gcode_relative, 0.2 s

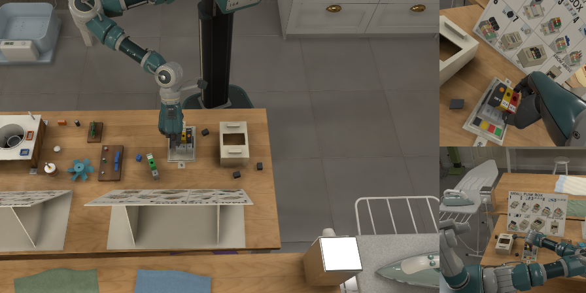R 439 -362 57, 1 0 -100, 94 -35 1, 26, tips 14 17 124, 14 71 125, 6 45 63, -10 42 56, -22 42 51. Base. Camera 1096 -512 1172, -44 21 -87, 38 92 2

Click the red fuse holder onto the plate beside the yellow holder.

G91 G1 X0.6 Y-0.2 Z6.3 A0.0 B0.0 C0.0 S10.7
